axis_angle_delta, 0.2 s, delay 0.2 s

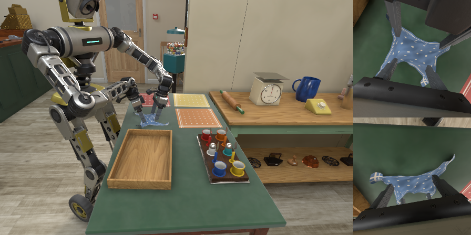R 309 98 32, 22 22 -95, -72 70 0, 101. L 364 148 32, -21 -23 -95, -74 67 0, 75. Base. Camera 909 -700 543, -38 80 -46, 89 45 4

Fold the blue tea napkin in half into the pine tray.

right position: 0.0 0.5 -0.3; rotation: -0.01 0.01 -1.00 4.8
left position: -0.1 -0.7 -0.3; rotation: -0.06 -0.07 -1.00 4.9
base: 0.0 0.0 0.0
